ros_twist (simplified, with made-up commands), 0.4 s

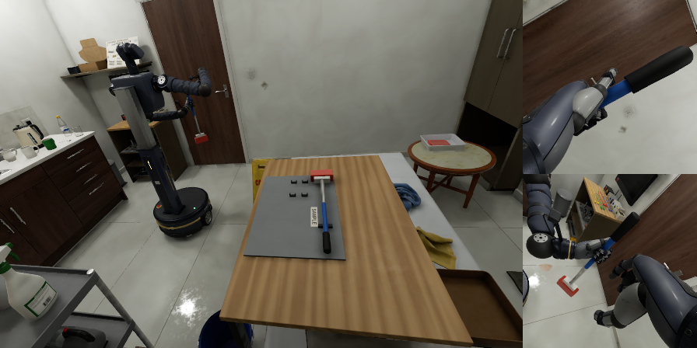R 355 -310 1175, 6 9 -99, 55 83 10, 41, tips 15 8 124, 15 85 125, 7 43 74, -10 40 66, -21 39 60. L 463 -195 1113, 66 -70 26, -72 -69 -6, 0, tips 65 -97 78, 22 -39 60, 5 -39 53, -12 -38 48, -28 -38 58. Base. Camera -1567 -1406 1583, 81 28 -51, 24 -96 -14

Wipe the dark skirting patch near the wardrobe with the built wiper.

right_twist: {linear: {x: 0.000, y: 0.000, z: 0.000}, angular: {x: 0.00, y: 0.00, z: 0.00}}
right_gripper: {position: 0.042}
right_thumb: {thumb_x: 0.000, thumb_y: 0.000, thumb_z: 0.000}
right_index: {index_x: 0.000, index_y: 0.000, index_z: 0.000}
right_middle: {middle_x: 0.000, middle_y: 0.000, middle_z: 0.000}
right_ring: {ring_x: 0.000, ring_y: 0.000, ring_z: 0.000}
right_little: {little_x: 0.000, little_y: 0.000, little_z: 0.000}
left_twist: {linear: {x: 0.000, y: 0.000, z: 0.000}, angular: {x: 0.00, y: 0.00, z: 0.00}}
left_gripper: {position: 0.000}
left_thumb: {thumb_x: 0.000, thumb_y: 0.000, thumb_z: 0.000}
left_index: {index_x: 0.000, index_y: 0.000, index_z: 0.000}
left_middle: {middle_x: 0.000, middle_y: 0.000, middle_z: 0.000}
left_ring: {ring_x: 0.000, ring_y: 0.000, ring_z: 0.000}
left_little: {little_x: 0.000, little_y: 0.000, little_z: 0.000}
cmd_vel: {linear: {x: 0.048, y: 0.000}, angular: {z: -0.048}}
